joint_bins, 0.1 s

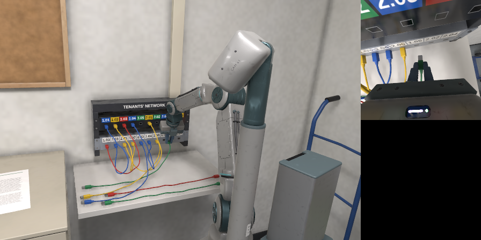R joints 38 23 30 95 -22 41 23, 632 -164 141, 40 -15 -91, -37 -93 -1, 13. Torso joints 373. Base. Camera -416 627 660, 74 -61 -30, -62 -78 5

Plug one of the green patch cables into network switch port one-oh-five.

127 131 128 125 127 128 126 0 128 128 128 128
